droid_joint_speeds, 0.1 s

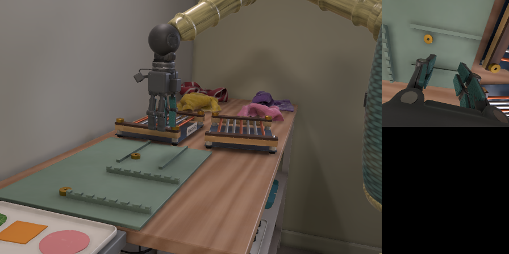R joints 116 25 53 103 -70 -62 62, 722 -43 106, -1 0 -100, 5 -100 0, 52. Torso joints 675. Base. Camera 147 862 366, 46 -86 -24, -88 -48 5

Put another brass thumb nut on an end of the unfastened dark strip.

[-0.18, -0.31, 0.11, -0.31, 0.02, -0.01, -0.39, 0.54, -0.003, 0.000, 0.000, 0.00]
